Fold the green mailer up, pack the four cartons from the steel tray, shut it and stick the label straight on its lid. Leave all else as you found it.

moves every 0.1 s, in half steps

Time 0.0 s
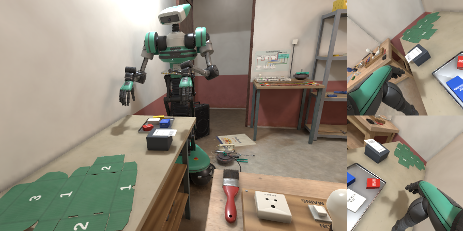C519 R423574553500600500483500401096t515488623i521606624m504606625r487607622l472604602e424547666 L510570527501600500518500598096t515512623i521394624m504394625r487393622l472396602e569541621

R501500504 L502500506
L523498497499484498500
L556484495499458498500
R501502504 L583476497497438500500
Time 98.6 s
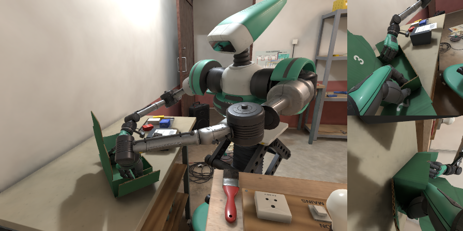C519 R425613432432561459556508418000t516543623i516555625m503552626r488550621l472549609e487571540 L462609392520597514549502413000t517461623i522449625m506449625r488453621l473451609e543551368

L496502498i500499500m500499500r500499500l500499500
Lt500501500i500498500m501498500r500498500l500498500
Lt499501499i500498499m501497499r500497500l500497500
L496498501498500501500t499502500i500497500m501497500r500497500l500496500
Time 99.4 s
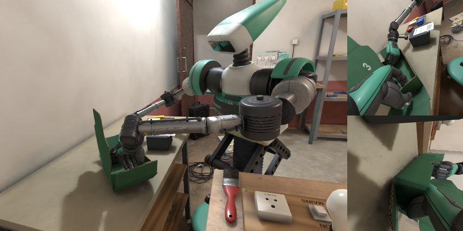C519 R425613432432560458557507418000t516543623i516555625m503551626r488548620l472549609e487571541 L463596392505600502545499411022t515472624i521434625m505435625r488435622l473433610e548544359

L506414505497498520500t500504500i500496500m498495500r500494500l500494500e540462457
L508408501514490515500t500510500i500490500m499490500r500489500l500489500e541472461
L519412478521484511500t500515500i500485500m500485500r500488500l500487500
L528428461522484509500i500489500r500489500l500489499
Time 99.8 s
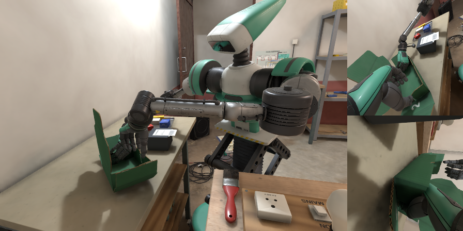C519 R425613432432560458557507418000t516543623i516555625m503551626r488548620l472549609e487571540 L466578390494599509551511415045t515483624i521423625m504423625r488424622l473421610e557538350

L523460467515488506500t500506500m500494500
L507486487
L497500500502500499500
hold
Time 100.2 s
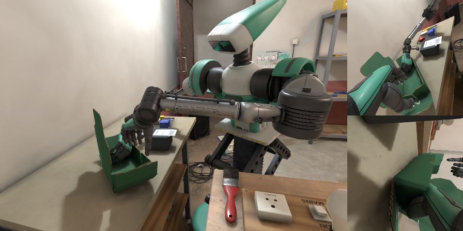C519 R425613432432560458557507418000t516543623i516555625m503551626r488548620l472549609e487571540 L468574388491599514553516417052t515487624i521420625m504420625r488419622l472417609e564538346

hold
L496504498
R499524498500498507500 L503506478501500504500
R500524497504498509500 L513506442501502514500
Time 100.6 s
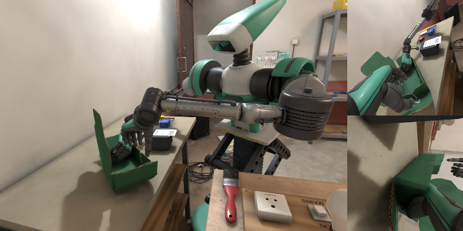C519 R425613432432560458557508418000t516543623i516555625m503551626r488548620l472549609e487571540 L469575386491599514553517417052t515487624i521420625m504420625r488419622l472417609e564539346

R500526497509498511500 L522510410500504523500e557520469
R500526497510498513500 L522516397501506524500e558524473
R499526498507500512500 L515526398501506524500e547528482
R497524500502500509500 L506534402501506524500
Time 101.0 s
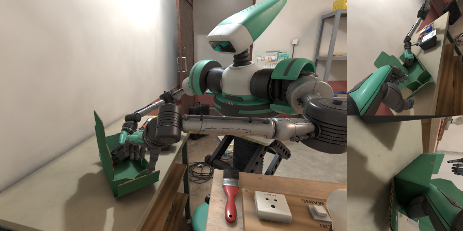C519 R425613432428559463556518419000t516543623i516555625m503551626r488548620l472549609e486571539 L473578365473595515546526415052t515487624i521420625m504420625r488419622l472417609e575544341

R498524501 L500542404498506524500
L497546404498504524500
L492554418501504524500
L485570441501504524500
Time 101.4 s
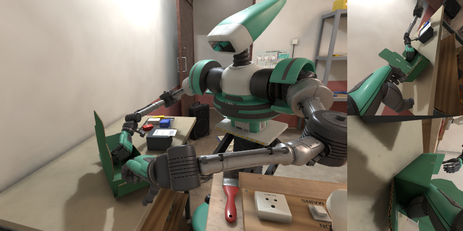C519 R425613432428559464556518419000t516543623i516555625m503551626r488548620l472549609e486571539 L473587347457589516537534414052t515487624i521420625m504420625r488419622l472417609e578551341

L475582481499506526500e487546515
L470586520499506526500e491550517
L475568537500504520500e497542515
L485536524
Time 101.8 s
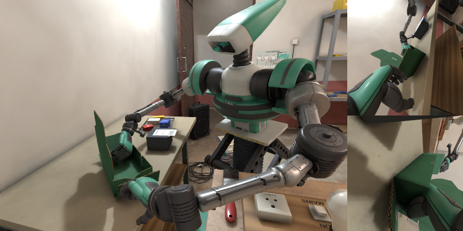C519 R425613432428559463556518419000t516543623i516555625m503551626r488548620l472549609e486571539 L468601350445582518529539413052t515487624i521420625m504420625r488419622l472417609e575561344

hold
hold
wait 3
L497500502
hold
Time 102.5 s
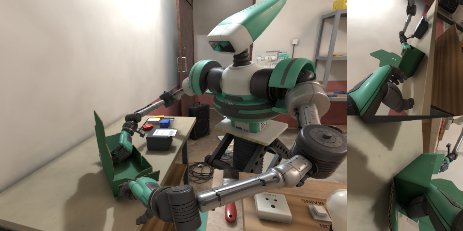C519 R425613432428559463556518419000t516543623i516555625m503551626r488548620l472549609e486571539 L468602351444581518529539413052t515487624i521420625m504420625r488419622l472417609e576562344

hold
L496502501
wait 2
L483498531497500500500
L468492560496500501500
L459480574500504507500
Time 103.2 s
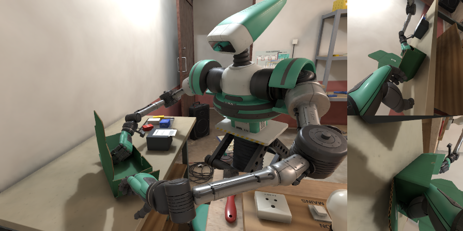C519 R425613431428559463556518419000t516543623i516555625m503551626r488548620l472549609e486571539 L465601356444581517529538412052t515487624i521420625m504420625r488419622l472417609e575562345

L458470567508508517500
L461474558513512523500
L463482551511512524500e473520523
L465488550506508521500e476512518
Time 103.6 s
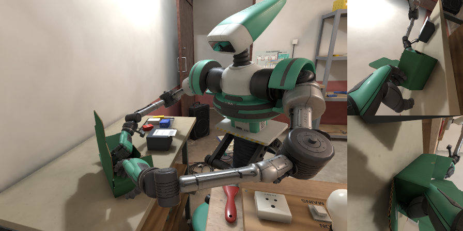C519 R425613432428559463556518419000t516543623i516555625m503551626r488548620l472549609e486571539 L457596369435572526517547413051t515487624i521420625m504420625r488419622l472417609e570565349

R497524502498498504500 L466490551498504514500m500499500
L469498554492498506500
L470500553489494499500
L474504548488490494500i500497500
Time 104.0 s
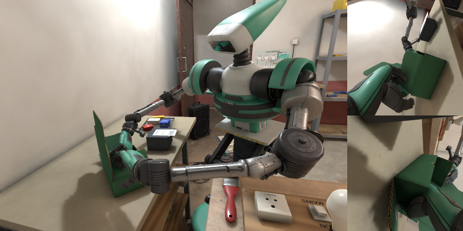C519 R425613431428559463556519420000t516543623i516555625m503551626r488548620l472549609e486571539 L451594379431569523514544411050t515487624i521423625m504420625r488419622l472417609e567566351

L478504540487488493500
L481510535486488491500i500495501
L483514531484488489500i500495501
L486520528484486489500e487466493
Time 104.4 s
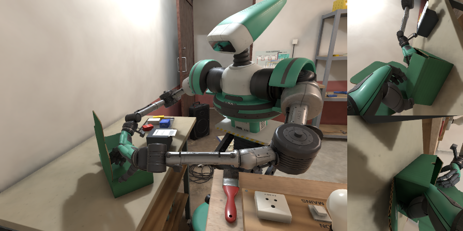C519 R425613432428559463556519419000t516543623i516555625m503551626r488548620l472549609e486571539 L448595385433573512523536409051t515487624i521420625m504420625r488419622l472417609e565562350

L488524524481486489500t500502500i501495500m500498500r500498500l500498500
L493524518477482487500
L497522512472480483500t500499500i501499500m500501500r500501500l500501500
L499520508471478482500t501494500i500502500r500505500l500506500
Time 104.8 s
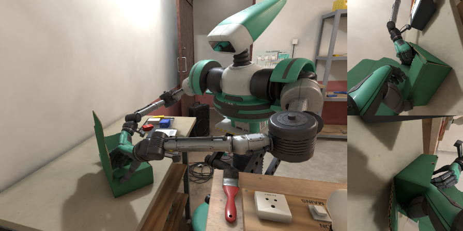C519 R425613431428559463556519419000t516543623i516555625m503551626r488548620l472549609e486571539 L447599389439579495535521409057t515489624i521415626m504418625r488418622l472415609e562551349

L500516507472478483500t501484499i500508500m500504500
L500518510469476483500t502471494i500515498m500507498
L500518510468474482500t504461489i500521497m500510498e453412541
L497512510479482486500t504473492i500514498m500506499e466444534
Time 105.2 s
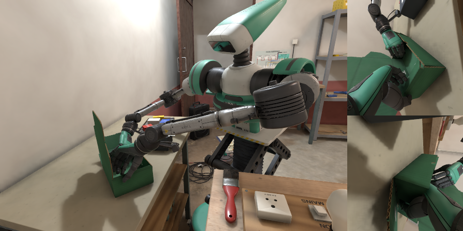C519 R425613432428559463556519419000t516543623i516555625m503551626r488547620l472549609e486571539 L448602389451581469550497414037t513476623i521424625m504424624r488423622l472421609e554533353

L497506510492492493500t504481495i500510498m500507499r500504500l500504500
Lt502495500i500502500m500503501r500508500l500508500
L496504505t501500501i500500501m500501501
Lt501502501i500498501m500498501
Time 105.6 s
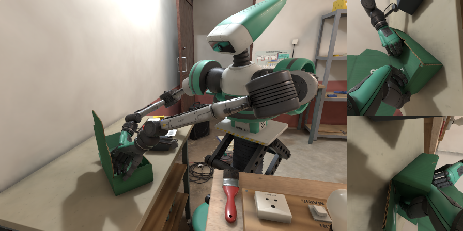C519 R425613432427558463556519419000t516543622i516555625m503550625r488547620l472549609e486571540 L449602389456581461555490417022t514468622i521432624m504432624r488428622l473427609e552530355

Lt501503501i500497501
Lt501499500i500501500m500502500r500505500l500505500
Lt501499500i500501500m500502500
Lt501500500i500501500
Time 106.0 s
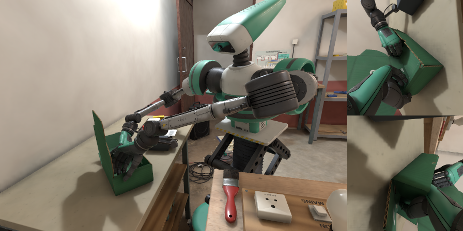C519 R425613432427558463556518419000t516543622i516555625m503550625r488547620l472549609e486571540 L448603390456581461555490417026t514472624i521430625m504432625r488434622l473432609e552530355

hold
L496504498t500497500i500502500
L498510497496498498500t500490498i500505499m500502500
L498514494495494496500t501483495i500509498m500504499
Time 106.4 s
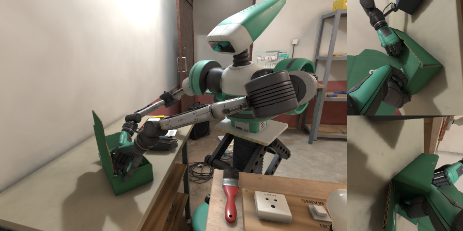C519 R425613432427558463556519419000t516543622i516555625m503550625r488547620l472549609e486571540 L449603389457581460556488418023t514470623i521431625m504433624r488435622l473433609e552530355

L497516492492494496500t502477492i500513497m500506499
L497516492494494495500t504475490i500514496m500506498
L496516495495496496500t504475489i500514495m500505498
L497518492t505473487i499516494m500505498
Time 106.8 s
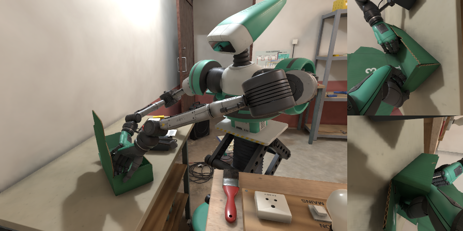C519 R425613432427558463556519419000t516543622i516555625m503550625r488547620l472549609e486571539 L449605388460580455558484420012t513463621i521435624m504437623r488435622l473433609e550530357

L496520491t506471485i499518493m500506497
L496522488502502499500i499517494
L495522484506504501500t507470485i500520493m501510497r500503500l500503500
L494524482507506502500t508469484m501509498
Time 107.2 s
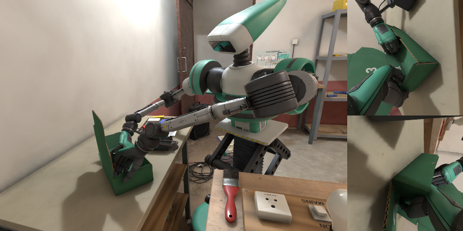C519 R425613432427558463556519419000t516543622i516555625m503550625r488547620l472549609e486571539 L449605387458580457557487419010t512461620i520435624m504437623r488436622l473434609e551531356

L494526479510508503500
L496528478508508507500
L496530478502510519500
L499530483495510529500
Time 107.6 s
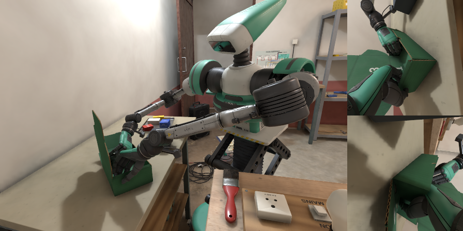C519 R425613432427558463556519419000t516543622i516555625m503550625r488547620l472549609e486571539 L449606386446576465551497414007t512458620i521435624m504436624r488438622l473436609e555534352

L503528490489506531500t507473485m500510496r500506498
L502526493485502529500
L502526493482500529500
L501524492482498526500
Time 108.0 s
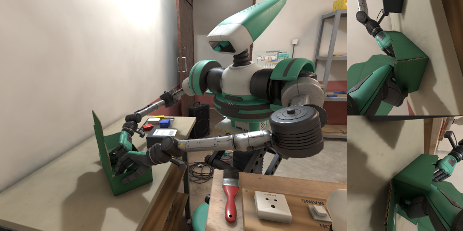C519 R425613432427558463556519419000t516543622i516555625m503550625r488547620l472549609e486571539 L449606386430559460549500413007t511458620i521435624m504436624r487439621l473436609e564550347

Lr501503499
hold
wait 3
L495520494t508476488i499519494m501509497
L493522498t507483492i499515496m501507497
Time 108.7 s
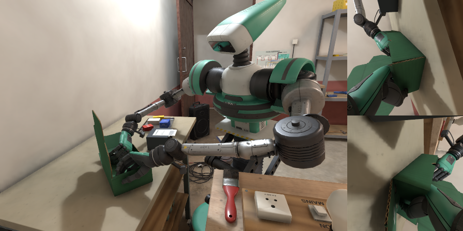C519 R425613432427558463556519419000t516543622i516555625m503550625r488547620l472549609e486571539 L449606386427554458550500413007t511458620i521435624m504437624r488439622l473436609e566557347

L488524501499498498500t506490497i500510498m500504499r500502499
L487526503t505496499i501505499m500502499r499500500
L488524501t505498500i501502500m500499500r500498500
Lt504498500i501500500m500498501r500499500
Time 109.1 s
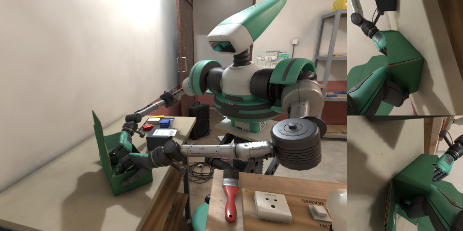C519 R425613432427558463556519419000t516543622i516555625m503550625r488547620l472549609e486571539 L448608387428554457550500414011t512463622i521436624m504438624r487440621l473436609e565558348

Lt503498500i500499500m500497501
Lt502499500i500499500m500499500
Lt501498500i500501500m500502500l500502501
Lr500499500
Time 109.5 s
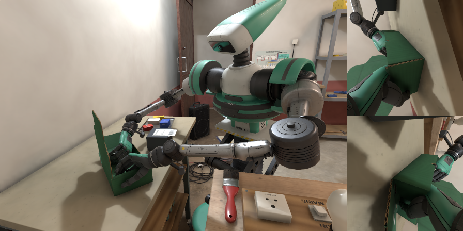C519 R425613432427558463556519419000t516543622i516555625m503550625r488547620l472549609e486571539 L448608387428555458550499414015t514465623i521434625m504436624r487439621l473437609e565558349

Lt501486495i500506499m500504499r500501500
Lt503472487i499513496m500507497r500502499
Lt506462478i499519494m500510496r501504499
Lr501504499
